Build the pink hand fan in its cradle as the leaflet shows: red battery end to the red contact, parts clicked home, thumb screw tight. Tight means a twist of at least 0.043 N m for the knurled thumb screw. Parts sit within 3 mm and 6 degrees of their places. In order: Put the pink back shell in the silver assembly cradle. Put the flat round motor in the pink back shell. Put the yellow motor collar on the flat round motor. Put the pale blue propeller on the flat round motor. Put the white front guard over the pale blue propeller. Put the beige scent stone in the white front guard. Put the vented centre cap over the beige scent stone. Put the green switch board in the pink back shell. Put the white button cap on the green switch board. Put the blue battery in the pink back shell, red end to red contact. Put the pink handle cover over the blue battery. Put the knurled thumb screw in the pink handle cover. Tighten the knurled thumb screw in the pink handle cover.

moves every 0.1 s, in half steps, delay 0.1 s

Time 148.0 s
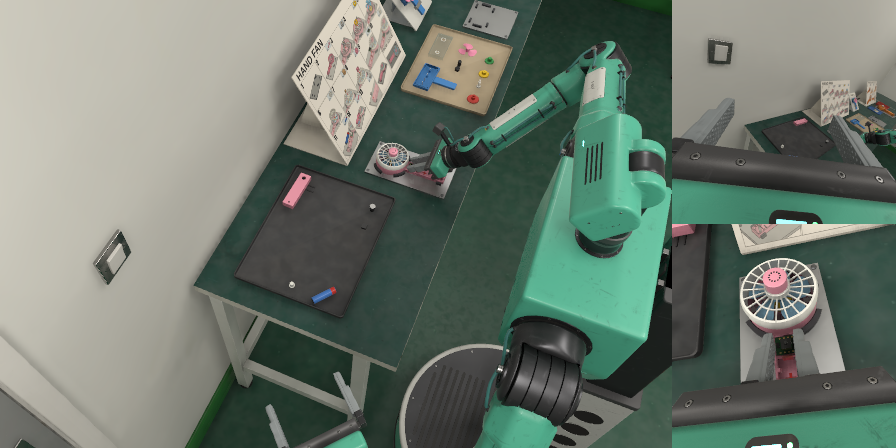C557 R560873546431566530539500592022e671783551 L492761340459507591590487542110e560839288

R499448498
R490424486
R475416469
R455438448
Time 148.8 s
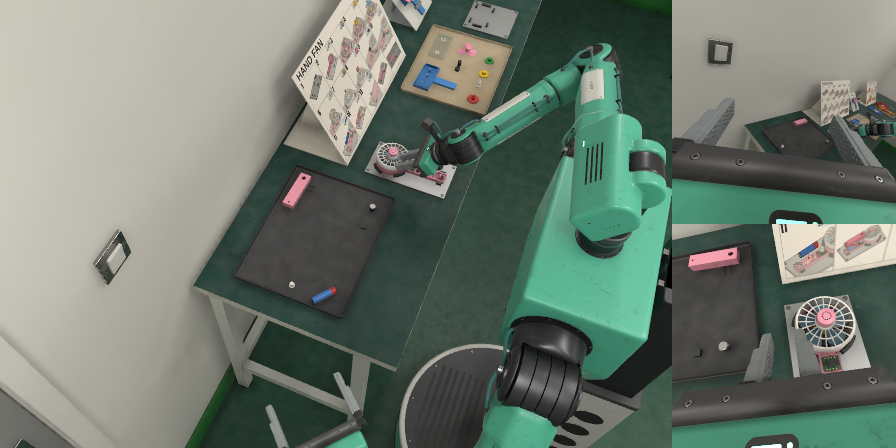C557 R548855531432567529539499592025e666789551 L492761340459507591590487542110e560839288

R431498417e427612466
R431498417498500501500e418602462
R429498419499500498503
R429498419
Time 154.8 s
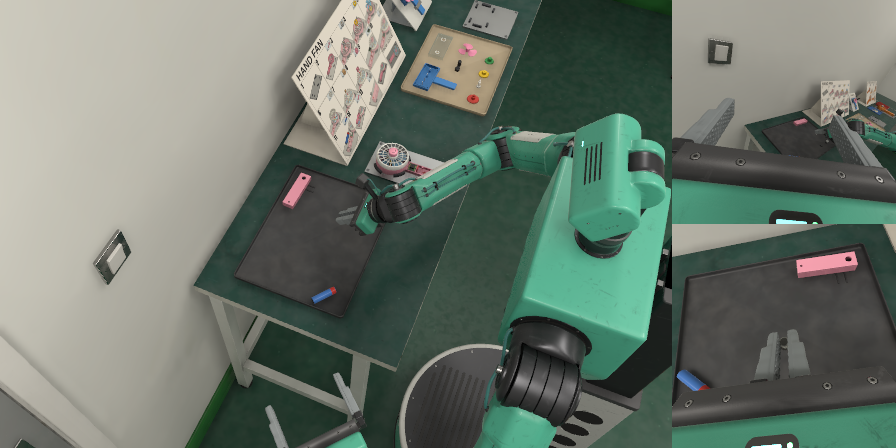C557 R511854489434570527538500593010e618832527 L492761340459506591590487542110e560839288

R578500585
R578500585
R578500585500502500500e600430548
R576500585e598420542
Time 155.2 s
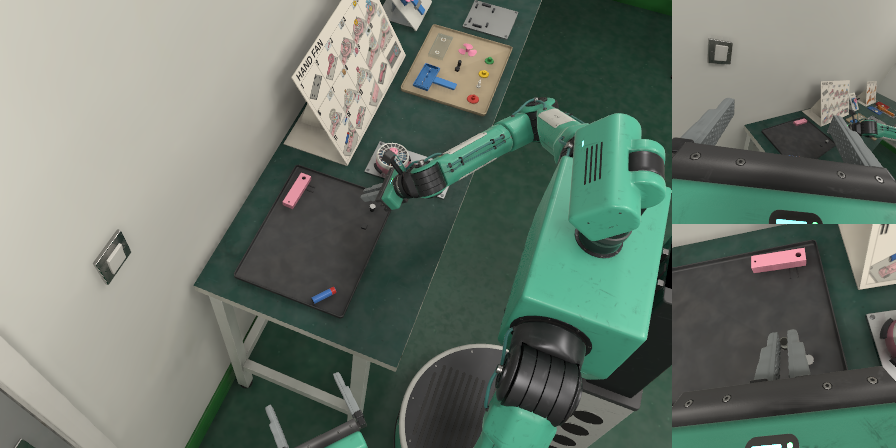C557 R525854505434570527538500593010e640820540 L492761340459506591590487542110e560839288

R576500585e593408538
R578498585e585394533
R578500583e576384530
R578500583500502500500
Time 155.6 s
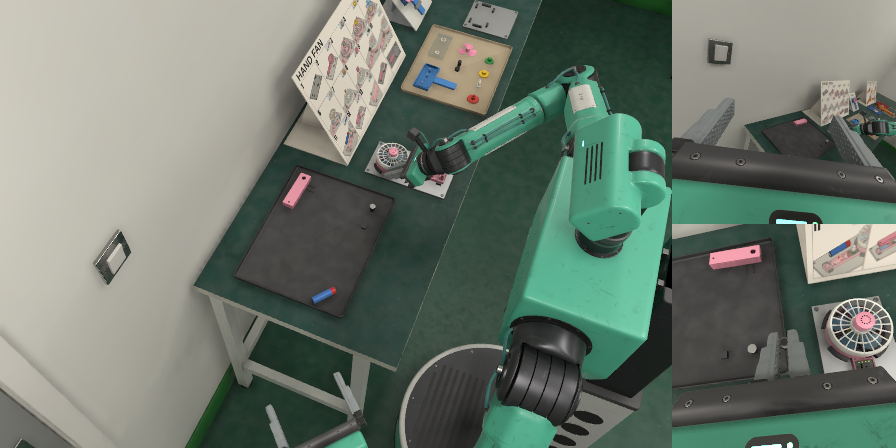C557 R543854525434569528539500592010e660800549 L492761340459506591590487542110e560839288

R575508582
R569516575
R552536557
R534552535
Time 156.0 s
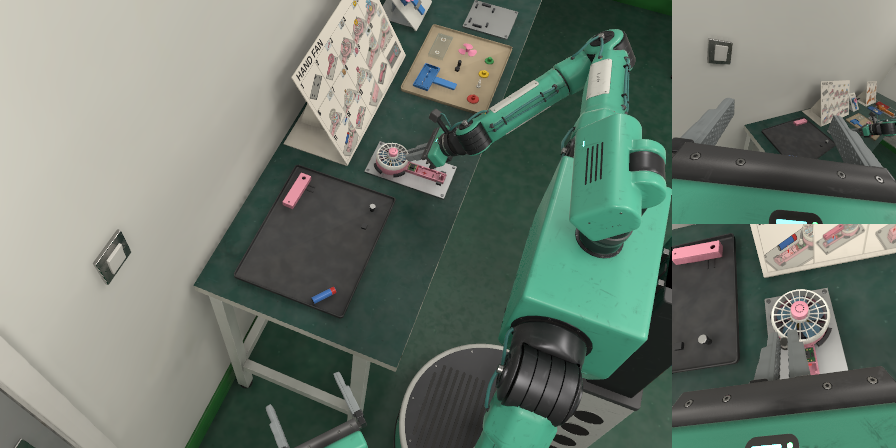C557 R558857542434569528539500592010e671775552 L492761340459506591590487542110e560839288

R519556518
R510546506
R504526499
hold
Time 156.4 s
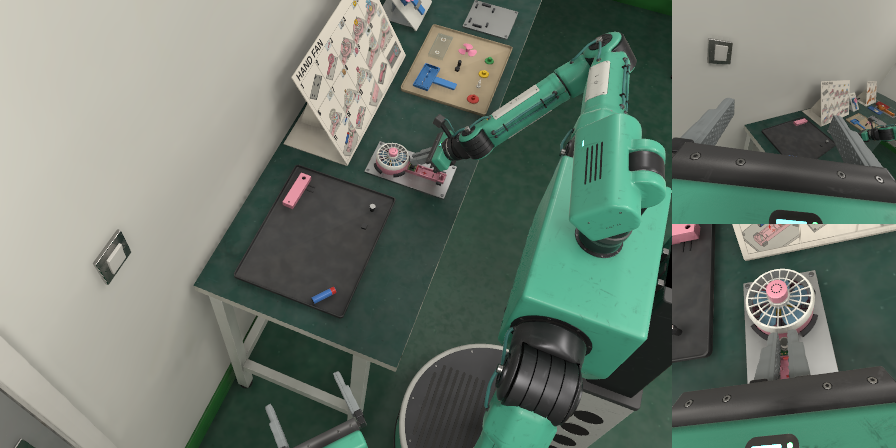C557 R561868545434569528539500592010e672777552 L492761340459507591590487542110e560839288

hold
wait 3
R499498498
hold
hold
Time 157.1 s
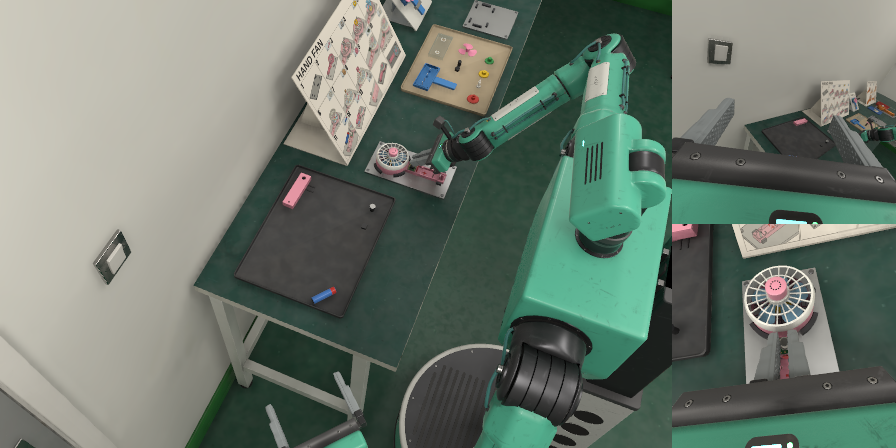C557 R561868545434569529539500592010e672778552 L492761340459507591590487542110e560839288

hold
R500500500
R498504501
R498508501
R500510500
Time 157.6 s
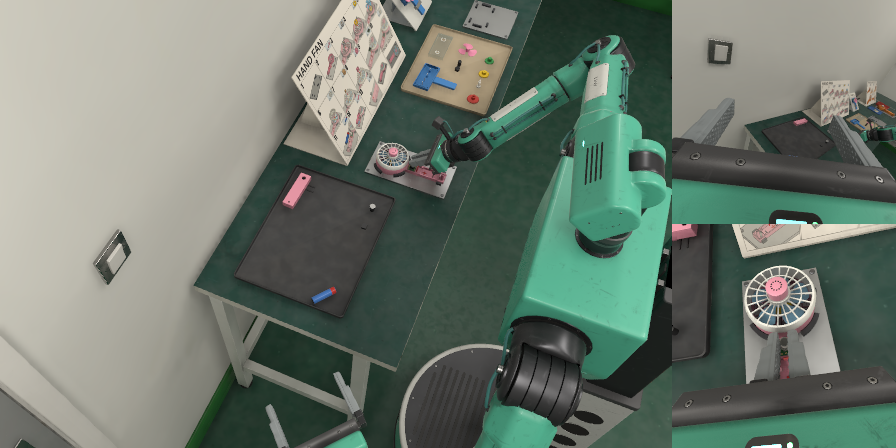C557 R561869545434569529539500592010e672779552 L492761340459507591590487542110e560839288

R501510498
R501508498
hold
hold
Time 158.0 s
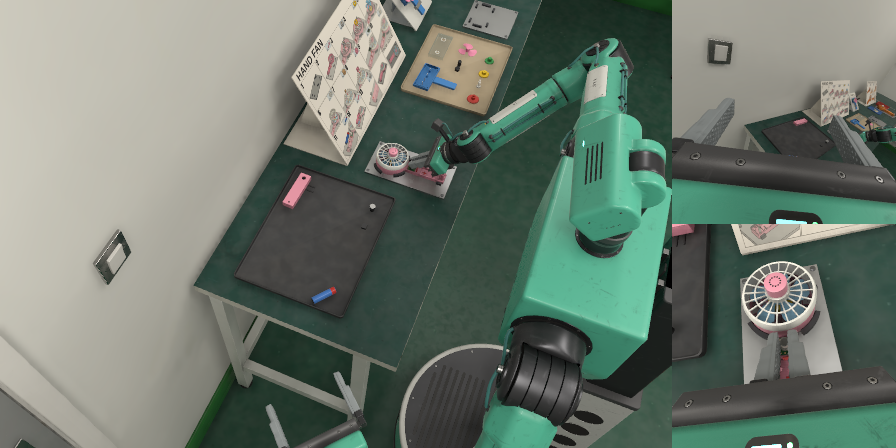C557 R560871545434569529539500592010e671781551 L492761340459507591590487542110e560839288

hold
R502502499498500501495
hold
hold
hold
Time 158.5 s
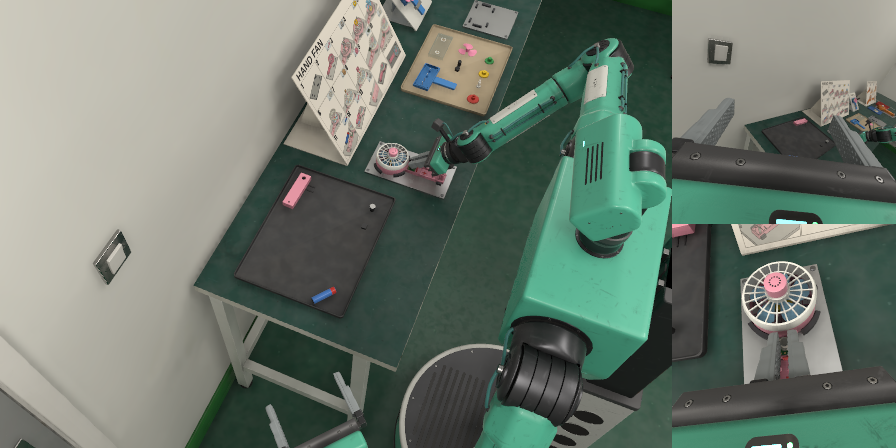C557 R560871546433569528539500592010e671781551 L492761340459506591590487542110e560839288

hold
R502504499
R500506500
R500508500
R500510500
hold
R499504498
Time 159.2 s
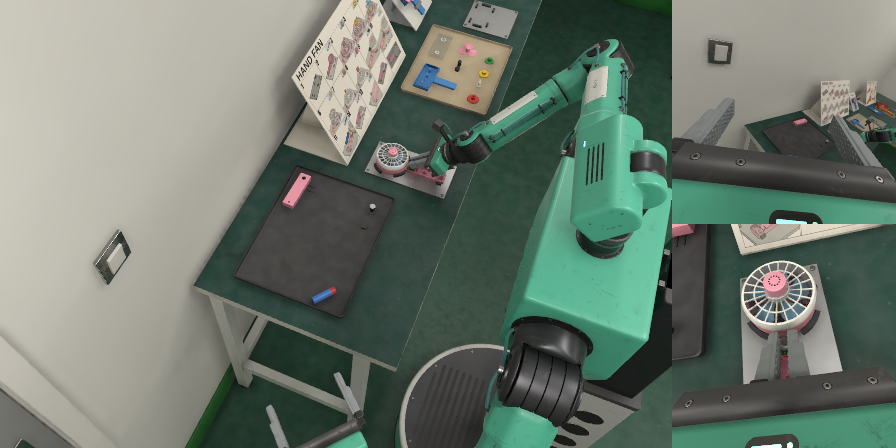C557 R560871546433569528539500592009e671782551 L492761340459506591590487542110e560839288

R501500498
R501496498
R501492498
hold
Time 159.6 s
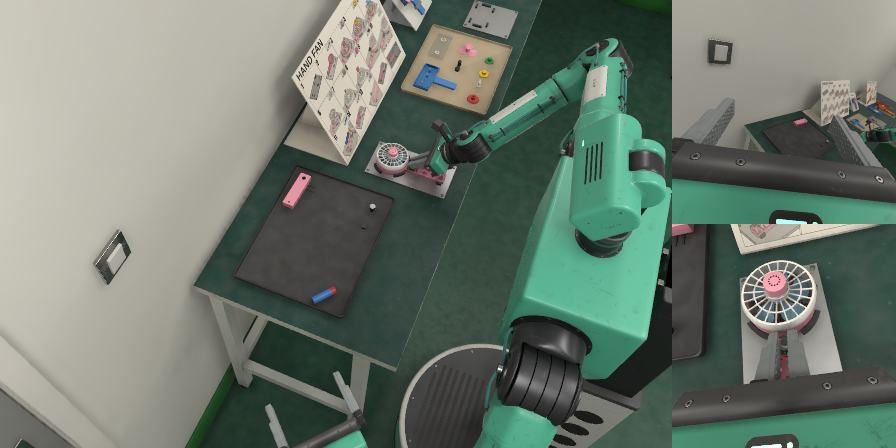C557 R560871546434570528539500592009e671782551 L492761340459507591590487542110e560839288

hold
R501496498
hold
hold
R501500498
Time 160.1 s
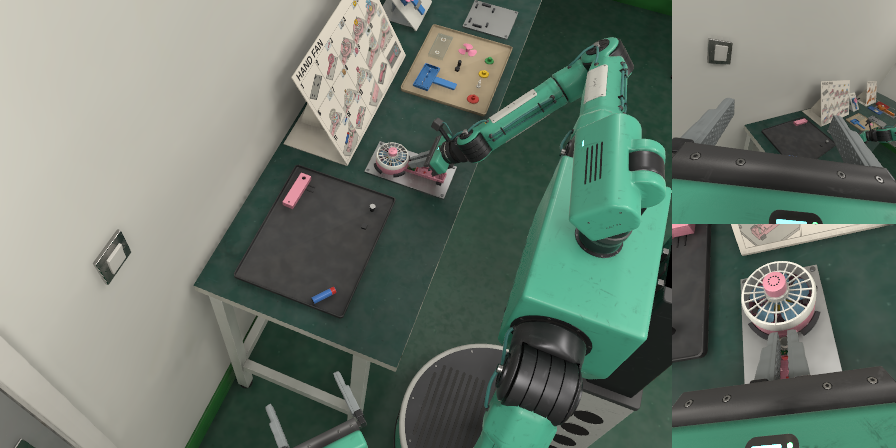C557 R560870546434569528539500592009e671781551 L492761340459507591590487542110e560839288

R501502498500500500512
R501502498
hold
hold
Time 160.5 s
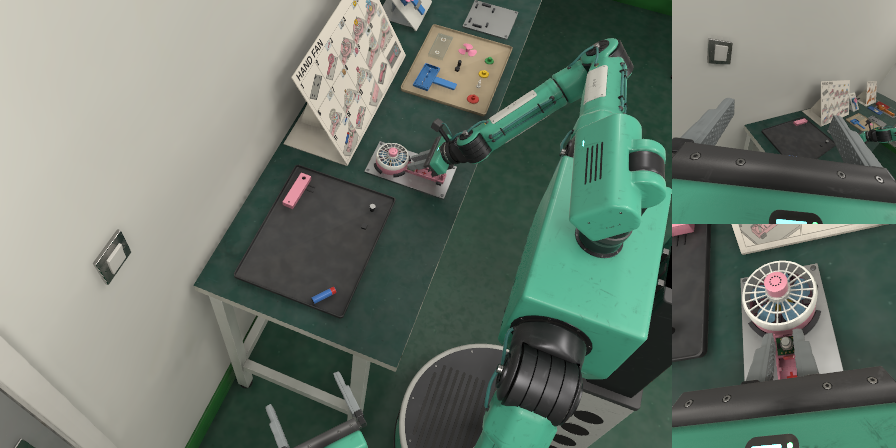C557 R560871545434570528539500592021e671781551 L492761340459507591590487542110e560839288

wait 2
R502474499
R499446498500502500500
R492426484498510499500
R481426468495520495500
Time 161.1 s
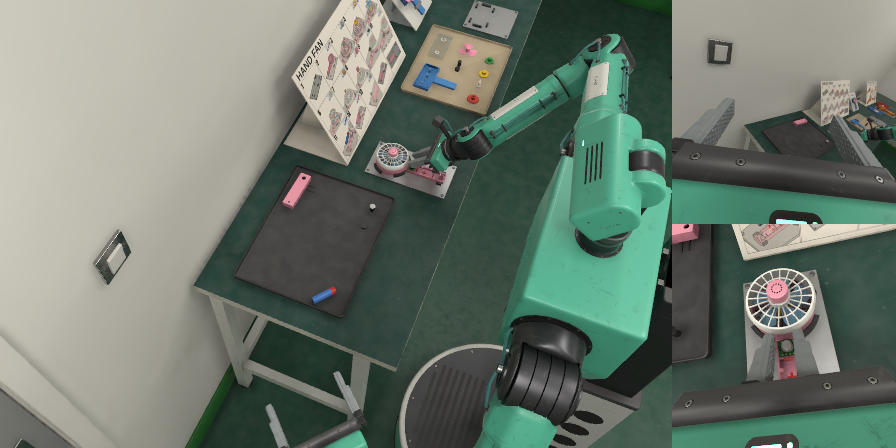C557 R560868545434570528540500592021e672777552 L492761340459507591590487542110e560839288

R474450457492528494500
R468480450490534492500
R467498447488536493500
R467500445488536493500
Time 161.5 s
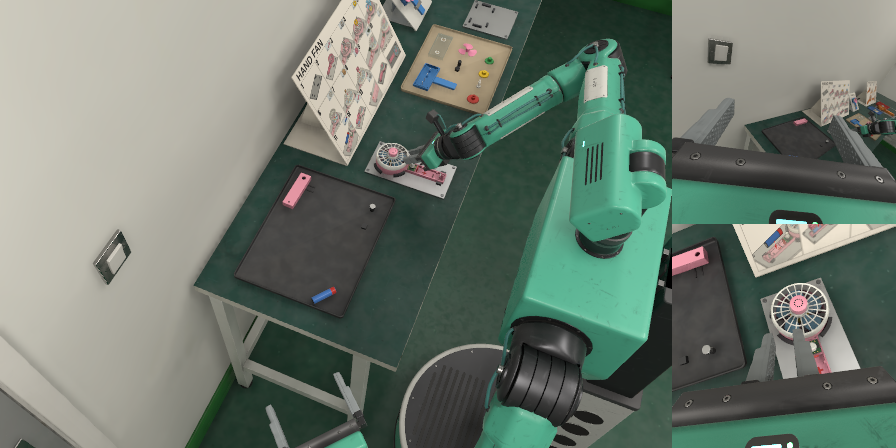C557 R555855537443574536557503582021e668785552 L492761340459506591590487542110e560839288

R469500444490536492500
R469500444490536492500
R469500444490534492500
R469500444490534492500
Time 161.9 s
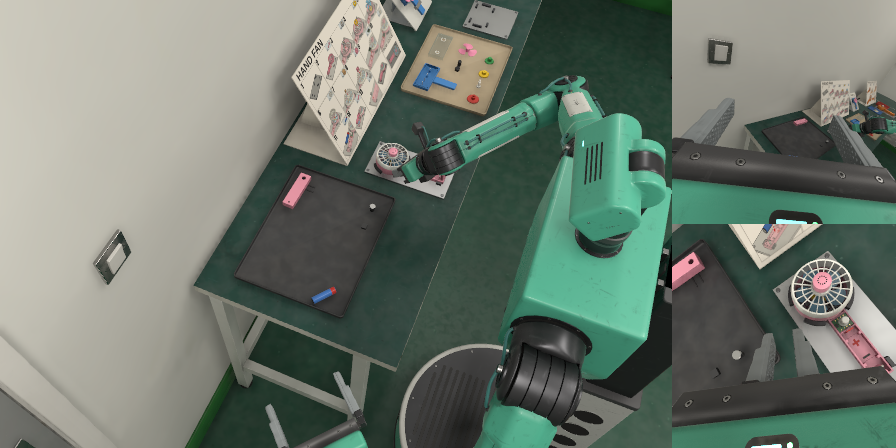C557 R548856525458581542577506564021e653809546 L492761340459507591590487542110e560839288

R470500442490536492500
R471498444492536492500
R471498444490536492500
R470500442490536492500
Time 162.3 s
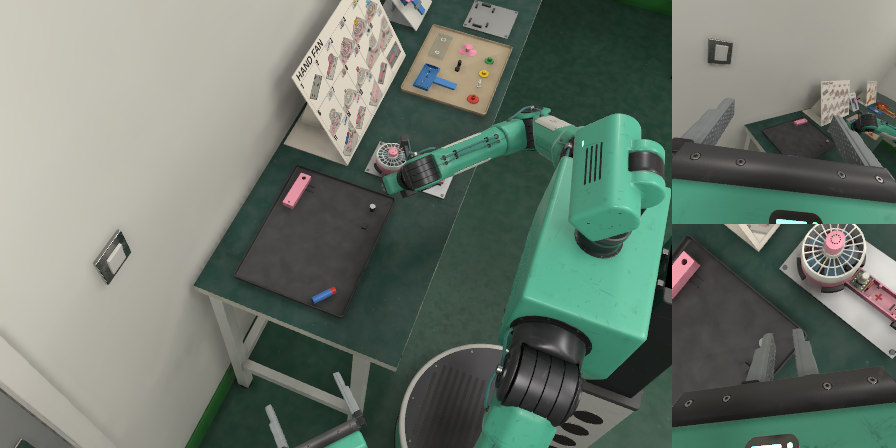C557 R541856513475586544591505542021e634826536 L492761340459507591590487542110e560839288

R470500442490534492500e410526456
R468500440488534495500e401472499
R468500442487536497500e399438525
R469500446487536499503e407442516
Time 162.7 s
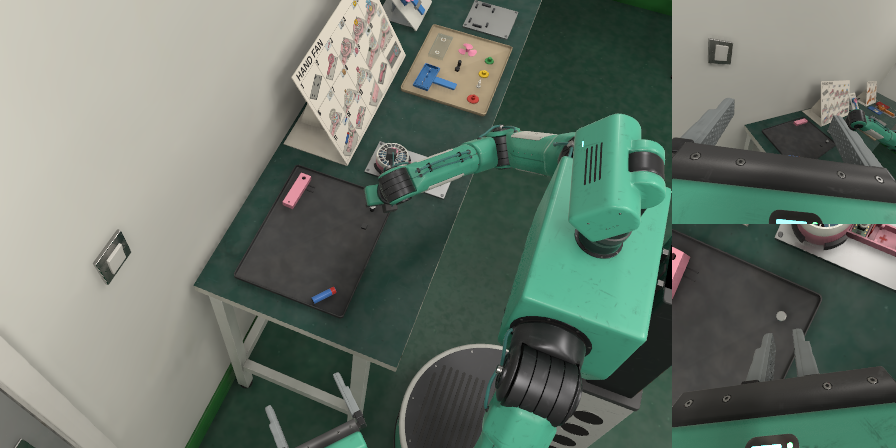C557 R534856500490591541599503517021e614830528 L492761340459506591590487542110e560839288

R468500442488536501500e422464494
R468500440486536504503e430480479
R468500440487536505500e442494470
R466500441487536505500e450502466
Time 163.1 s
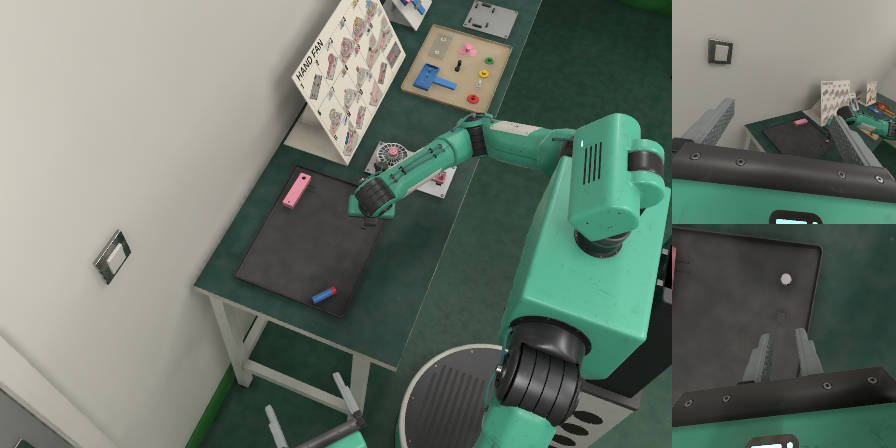C557 R527857487500594535599504489027e597821528 L492761340459506591590487542110e560839288

R466498441486534508500e450496468
R466500441486534508504e452486475
R466500441487536507500e451478478
R466500441487536507500e451476478
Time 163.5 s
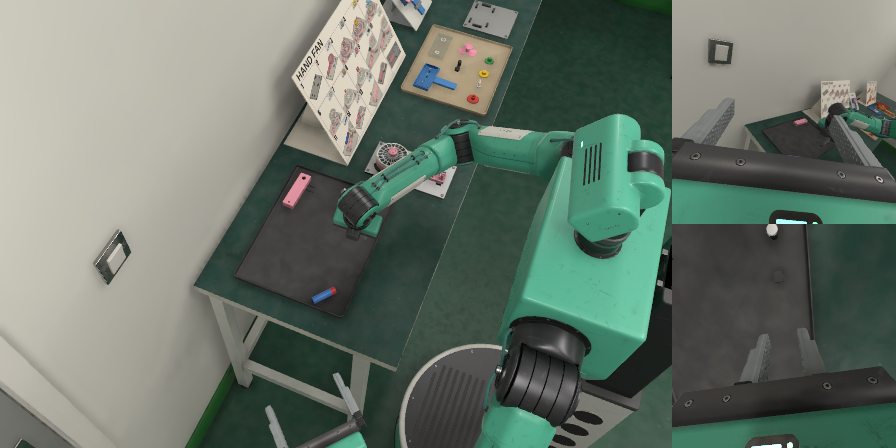C557 R519857475504597525593506464031e586820521 L492761340459506591590487542110e560839288

R466498441487534507500e454474481
R464498441487534507505e454472481
R464498441487534507500e455470479
R464498443487534507500e464484472
